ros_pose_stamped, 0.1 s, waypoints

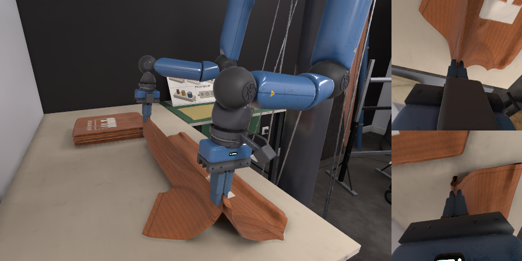R 467 -326 921, 11 0 -99, -99 0 -11, 4. L 468 273 922, 10 0 -100, -99 0 -10, 5. Base. Camera 681 602 1214, -41 -84 -35, -90 44 0
right_pose: {position: {x: 0.4670, y: -0.3261, z: 0.9209}, orientation: {x: -0.707, y: 0.706, z: -0.038, w: 0.036}}
right_gripper: {position: 0.0042}
left_pose: {position: {x: 0.4681, y: 0.2728, z: 0.9222}, orientation: {x: -0.708, y: 0.705, z: -0.036, w: 0.035}}
left_gripper: {position: 0.0052}
base: {forward: 0.0000, left: 0.0000, turn_left: 0.000}

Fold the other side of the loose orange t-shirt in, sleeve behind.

right_pose: {position: {x: 0.4493, y: -0.3261, z: 0.9473}, orientation: {x: -0.707, y: 0.706, z: -0.035, w: 0.032}}
right_gripper: {position: 0.0010}
left_pose: {position: {x: 0.4490, y: 0.2727, z: 0.9487}, orientation: {x: -0.708, y: 0.705, z: -0.033, w: 0.032}}
left_gripper: {position: 0.0067}
base: {forward: 0.0001, left: 0.0002, turn_left: 0.000}
